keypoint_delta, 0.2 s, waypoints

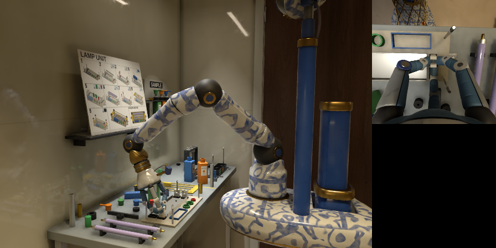R -91 389 1010, 39 91 -16, -72 19 -67, 7, tips 0 -13 145, 10 5 145, -10 5 145. Base. Camera 430, 0 8 100, 100 0 0

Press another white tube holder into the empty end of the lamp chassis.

R500503500495502495505499505t501519489i480483483m513490491
